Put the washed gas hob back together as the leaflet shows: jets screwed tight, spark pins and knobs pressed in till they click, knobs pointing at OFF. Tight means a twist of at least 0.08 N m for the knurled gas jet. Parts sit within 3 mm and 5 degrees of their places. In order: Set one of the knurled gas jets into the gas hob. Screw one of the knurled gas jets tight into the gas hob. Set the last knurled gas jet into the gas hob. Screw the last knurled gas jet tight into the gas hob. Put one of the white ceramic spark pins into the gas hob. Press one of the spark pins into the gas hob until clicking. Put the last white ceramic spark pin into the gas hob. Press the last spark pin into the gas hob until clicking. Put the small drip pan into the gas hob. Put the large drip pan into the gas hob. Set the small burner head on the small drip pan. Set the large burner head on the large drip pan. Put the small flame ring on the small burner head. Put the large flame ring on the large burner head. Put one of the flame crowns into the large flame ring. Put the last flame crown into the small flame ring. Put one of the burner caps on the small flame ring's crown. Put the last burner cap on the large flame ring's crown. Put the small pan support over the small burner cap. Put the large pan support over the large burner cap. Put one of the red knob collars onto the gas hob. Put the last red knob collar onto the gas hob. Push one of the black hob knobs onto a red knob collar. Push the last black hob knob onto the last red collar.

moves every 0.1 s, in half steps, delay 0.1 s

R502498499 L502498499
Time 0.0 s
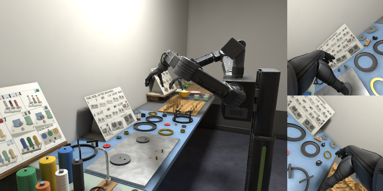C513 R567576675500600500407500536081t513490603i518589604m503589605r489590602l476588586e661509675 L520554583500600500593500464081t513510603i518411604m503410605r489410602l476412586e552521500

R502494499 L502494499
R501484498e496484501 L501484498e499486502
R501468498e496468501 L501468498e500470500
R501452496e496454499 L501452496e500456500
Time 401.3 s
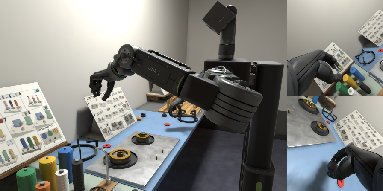C513 R551608597501600499400500491026t513519605i520557605m505558605r492535547l482535543e634521607 L466537430472594520576535445022t513478604i520444605m505444605r492466555l482467550e550527362

R405486414501490502500r499501500
R406486412499490502500
R408488413499490502500
R411490409500488500500
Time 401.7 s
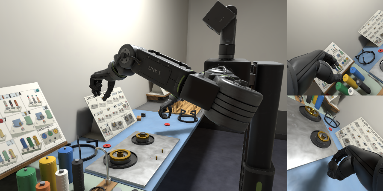C513 R536606584500600500401500486026t513519605i520557605m505558605r491536547l481535543e626532610 L466537430472594520576535445022t513478604i520444605m505444605r492466555l482467550e550527362

R413492408500488500500
R414492406499488502500
R416494405499488502500
R417494401501488502500
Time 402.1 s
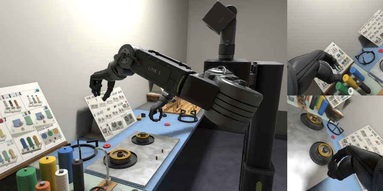C513 R517605565500600499403500477026t513519605i520557605m505558605r491536547l481535543e604551609 L466537430472594520576535445022t513478604i520444605m505444605r492466555l482467550e550527362

R420496399501488502500
R422498398499488502500
R427502395499488502500e389546449
R429504394499488502500e391536444
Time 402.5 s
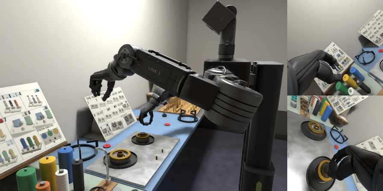C513 R503605547500600499405500470026t513519605i520557605m505558605r491536547l481535543e584561602 L466537430472594520576535445022t513478604i520444605m505444605r492466555l482467550e550527362

R434506393499486502500
R436508392500486500500
R439508390499488502500
R441512389499488502500
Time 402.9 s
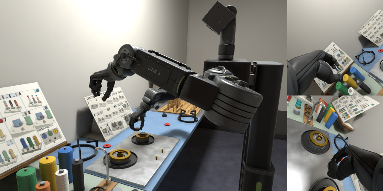C513 R490606528501600500407500463026t513519605i520557605m505558605r491536547l481535543e565567590 L466537430472594520576535445022t513478604i520444605m505444605r492466555l482467550e550527362

R441510389499488502500
R441512389499486502500
R441512391499486502500
R443514396499486502500
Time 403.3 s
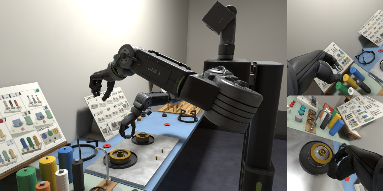C513 R479608507501600500411500455026t513519605i520557605m505558605r491536547l481535543e551569573 L466537430472594520576535445022t513478604i520444605m505444605r492466555l482467550e550527362

R456526418
R473536447499494502500
R488530476e489504472
R498516493
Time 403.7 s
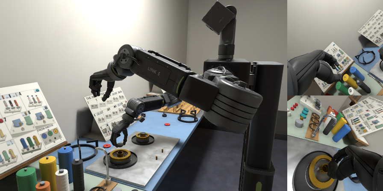C513 R473613495501600500413501451026t513519605i520557605m505558605r491536547l481535543e545570562 L466537430472594520576535445022t513478604i520444605m505444605r492466555l482467550e550527362

hold
hold
hold
hold
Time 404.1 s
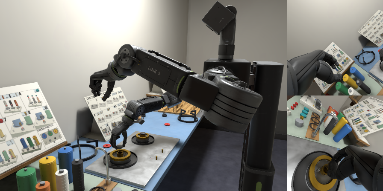C513 R473614495500600500413500451026t513519605i520557605m505558605r491536547l481535543e545570562 L466537430472594520576535445022t513478604i520444605m505444605r492466555l482467550e550527362

hold
R503498505
hold
hold
hold
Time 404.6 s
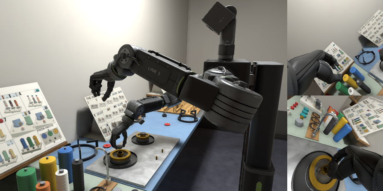C513 R473614496500600499413500451026t513519605i520557605m505558605r491536547l481535543e545570562 L466537430472594520576535445022t513478604i520444605m505444605r492466555l482467550e550527362

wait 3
R504516499
R507532498502500501500
R507530498
Rt500513497i500494499m499492497
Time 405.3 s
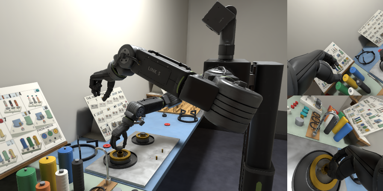C513 R473618496500600500413500451026t513519605i520557605m505558605r491536547l481535543e546571561 L466537430472594520576535445022t513478604i520444605m505444605r492466555l482467550e550527362

hold
hold
hold
R502502501
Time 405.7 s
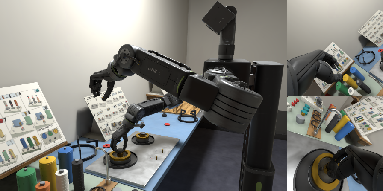C513 R473619495500600500413500451026t513519605i521557605m504558605r491536547l481535543e546571561 L466537430472594520576535445022t513478604i520444605m505444605r492466555l482467550e550527362

R502506501
R502510501
R502510501
R502510501
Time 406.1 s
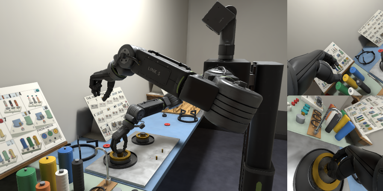C513 R473620495500600500413500451026t513519605i521557605m504558605r491536547l481535543e546572561 L466537430472594520576535445022t513478604i520444605m505444605r492466555l482467550e550527362

R502508501
hold
R504502501
hold
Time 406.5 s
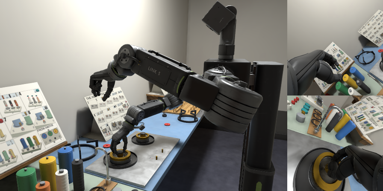C513 R473621495500600500413500451026t513519604i521557605m504558605r491536547l481535543e546572560 L466537430472594520576535445022t513478604i520444605m505444605r492466555l482467550e550527362

hold
Rt501507499i499497499m500497499
R501502502498502501500t501500500i499500500m500499500
Rt500499500i500501500m500501500
R502502501500500500500t500499500i500502500m500502500
Rt500498500i501502500m500503500
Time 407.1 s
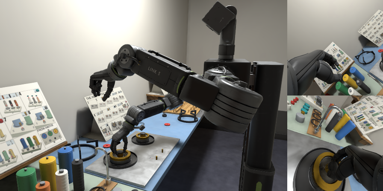C513 R473622495499600499413499452029t513517605i521558606m504559605r491536547l481535543e547573560 L466537430472594520576535445022t513478604i520444605m505444605r492466555l482467550e550527362

Rt500498500i500503500m500503500
Rt500495500i500506500m500505500r500500502l501498502
Rt500497500m501504500r500499503l500499502
Rt500499500i499503500r500499506l500498504
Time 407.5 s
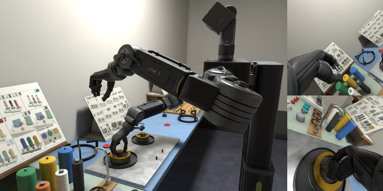C513 R473622495500600500413500451037t513514605i521563606m504563605r491536548l482534544e546573560 L466537430472594520576535445022t513478604i520444605m505444605r492466555l482467550e550527362

R503494503r500499505
R503472503t500501500r500500503
R502448501r500500502l501500501
R502434501l501500501
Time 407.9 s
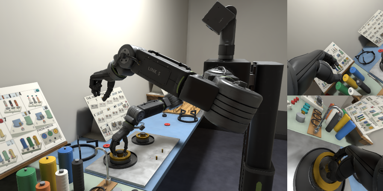C513 R473619495500600500413500451038t513514605i520565606m505565605r491534553l481533547e546571561 L466537430472594520576535445022t513478604i520444605m505444605r492466555l482467550e550527362

R502436501l501500501
R502456501r500500501l500500501
R502478501l500500501
Rl500500502
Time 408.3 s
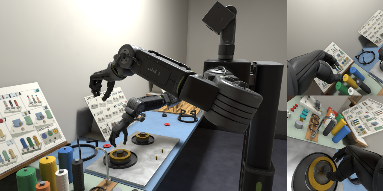C513 R473610495500600500413500451038t513514605i520565606m505565605r491534555l482533548e544568562 L466537430472594520576535445022t513478604i520444605m505444605r492466555l482467550e550527362

Rr500499501
hold
hold
Rt500498500i500504500m500496498
Rt500490501i498512501m499483489
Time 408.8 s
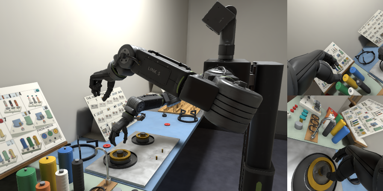C513 R473609495500600500413500451038t513514605i520565606m505564605r491533556l482533550e544568562 L466537430472594520576535445022t513478604i520444605m505444605r492466555l482467550e550527362

Rt500482500i496518500m499476476
Rt500479499i494518499m500477465
Rt500484497i495513497m501489470
Rt500492498m501496484
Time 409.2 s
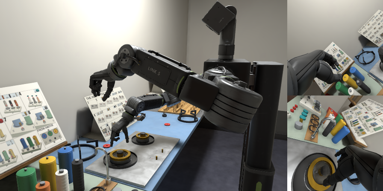C513 R473609495500600500413500451057t513492604i514586605m505537570r491533556l482533550e544568562 L466537430472594520576535445022t513478604i520444605m505444605r492466555l482467550e550527362

Rm500498494
Rm500500497
hold
hold
hold
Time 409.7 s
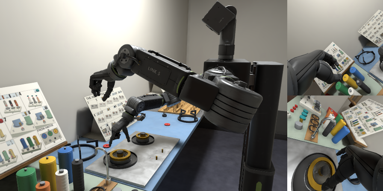C513 R473609495500600500413500451061t513490603i513589604m505537563r491533556l482533550e544568562 L466537430472594520576535445022t513478604i520444605m505444605r492466555l482467550e550527362

hold
R511488522499504502500t500505501i499495501
R521480545499510502500t500508502i499491502
R534480582499520502500t500519503i500480503m500500498r500500498l500500499e537498568
R543484607499526502500t500505501i500495501m500499500r500501500l501500500e554500585
R549488623499530504500t500511501i501488501m500500499r500500499l500500499e568500593
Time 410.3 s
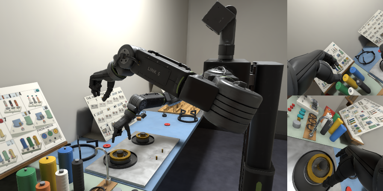C513 R476607504498600500409499458042t513502606i513575606m505537562r491534555l482533550e550568573 L466537430472594520576535445022t513478604i520444605m505444605r492466555l482467550e550527362

R553490626499530504500t500494499i500506499m500500501r500500501l500500501
R553490626499530504500t500502500i500497500m500500499r501500500l500499500
R553490626499532502500t500494499i500508499m500500501r500500501l501500500
R554490629499532502500t500497499
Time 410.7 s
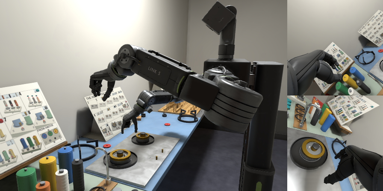C513 R484605524496600499404496473042t513502606i513575606m505537562r492534555l482533550e561569585 L466537430472594520576535445022t513478604i520444605m505444605r492466555l482467550e550527362

R554492629499532502500i500505499
R557492627499532502500e592472564
R559492626501532502500e593464561
R564494623501530502500
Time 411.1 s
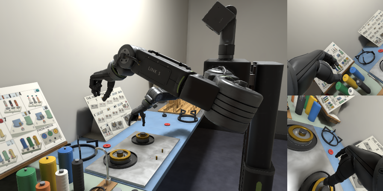C513 R494603549493600500400493495047t513499605i513580605m505537563r492534556l483533550e581564600 L466537430472594520576535445022t513478604i520444605m505444605r492466555l482467550e550527362

R569494620501530504500
R574496617499532504500
R579496615499532504500
R582498611499532502500
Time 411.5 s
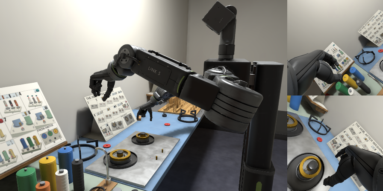C513 R506602570491600501401491514047t513499605i513580605m505537563r492534556l483533550e600556608 L466537430472594520576535445022t513478604i520444605m505444605r492466555l482467550e550527362

R585500608501530502500
R588502603501530502500
R591502599503530503500
R596502597503530503500
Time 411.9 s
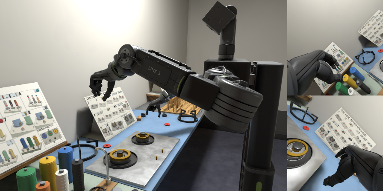C513 R519602587489599503405489530047t513499605i513580605m505537563r492534556l483533550e614546610 L466537430472594520576535445022t513478604i520444605m505444605r492466555l482467550e550527362

R599502593504530501500
R602504590502530501500
R603506588501528502500
R607508585501528502500e548416478
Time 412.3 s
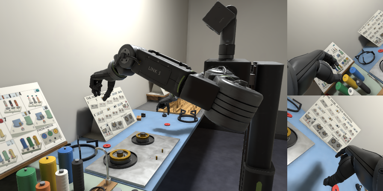C513 R539603606488599507414486549047t513499605i513580605m505537563r492534556l483533550e630524609 L466537430472594520576535445022t513478604i520444605m505444605r492466555l482467550e550527362

R610508582503528503500e549430474
R612508578504530501500
R612510576502528501500
R612510576501528502500
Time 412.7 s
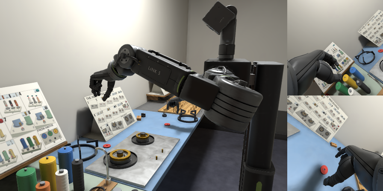C513 R558605621488599511424484563047t513499605i513580605m505537563r492534556l483533550e637513604 L466537430472594520576535445022t513478604i520444605m505444605r492466555l482467550e550527362

R612510578501528502500
R612508578503528503500
R612508578504528501500
R614510576504528501500
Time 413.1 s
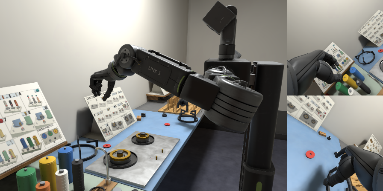C513 R578606635488598514436482575047t513499605i513580605m505537563r492534556l483533550e645509599 L466537430472594520576535445022t513478604i520444605m505444605r492466555l482467550e550527362

R609512573502528501500
R586520557502522501500
R556528538502516501500
R528522520502508501500
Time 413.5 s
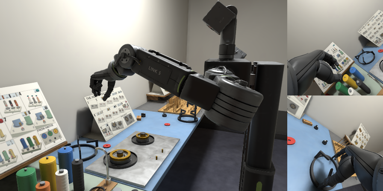C513 R595609647489598516448481583047t513499605i513580605m505537563r492534556l483533550e649511596 L466537430471594520576535445022t513478604i520444605m505444605r492466555l482467550e550527362

hold
R504502501
hold
hold
hold
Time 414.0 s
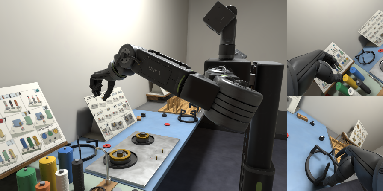C513 R598611649490598517450480585047t513499605i513580605m505537563r492534556l483533550e649513597 L466537430472594520576535445022t513478604i520444605m505444605r492466555l482467550e550527362

hold
R499500498
hold
hold
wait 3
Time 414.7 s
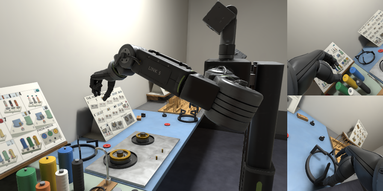C513 R597612649490598517450480585047t513499605i513580605m505537563r492534556l483533550e649513597 L466537430471594520576535445022t513478604i520444605m505444605r492466555l482467550e550527362

hold
R501508498
R501518498
R502530499500498500500
R502538499
R501536498
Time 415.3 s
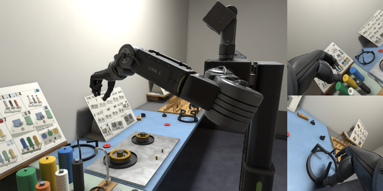C513 R597615649489598517450480584047t513499605i513580605m505537563r492534556l483533550e648516598 L466537430472594520576535445022t513478604i520444605m505444605r492466555l482467550e550527362

R500530500
R501524498
R502518501
R502512499
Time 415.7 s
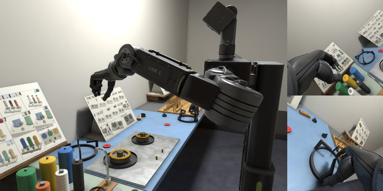C513 R597621649489598517450480584047t513499605i513580605m505537563r492534556l483533550e646520600 L466537431472594520576535445022t513478604i520444605m505444605r492466555l482467550e550527362

hold
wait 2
Rt500504500i500494500
hold
Rt500504500i500494500
